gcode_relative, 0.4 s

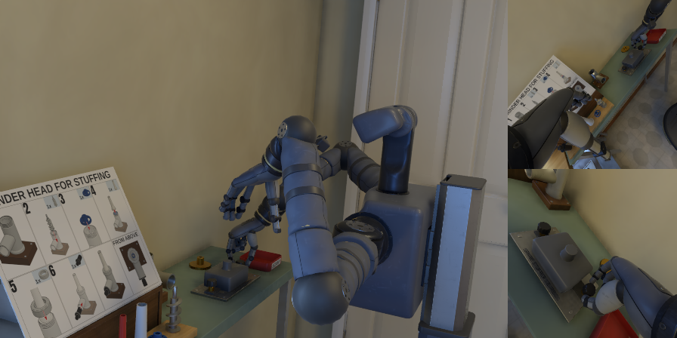R 494 -115 46, 0 0 -100, 92 40 0, 15, tips 17 26 124, 15 67 125, 7 45 63, -10 42 57, -22 42 51. L 250 349 317, 0 0 -100, -94 34 0, 96, tips 15 12 123, 21 -106 124, 4 -106 125, -13 -107 122, -28 -104 102. Base. Camera -262 1520 669, 40 -90 -19, -91 -42 7

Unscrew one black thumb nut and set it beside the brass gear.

T1 G91 G1 X0.2 Y-0.9 Z-0.1 A0.2 B0.1 C-45.3 S14.4
T1 M100 (thumb) 0.1 -1.4 0.1
T1 M100 (index) 0.0 -1.1 0.0
T1 M100 (middle) 0.0 0.0 1.2
